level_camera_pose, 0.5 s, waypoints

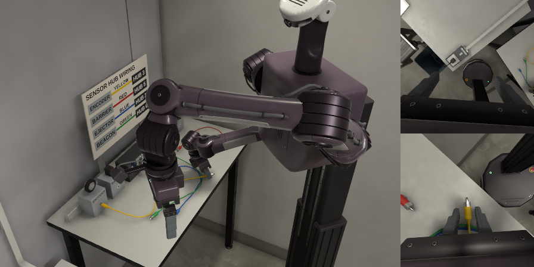R 30 1128 1326, 32 94 12, 35 0 -94, 30. L -82 646 623, 0 100 0, -32 0 95, 110. Base. Camera 1146, 0 57 82, 100 0 0
R508782581532594512535500406030 L480662406500600500468500595110 B500500500

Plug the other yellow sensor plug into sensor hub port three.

R508782581532594512535500406000 L480661406500600500468500595110
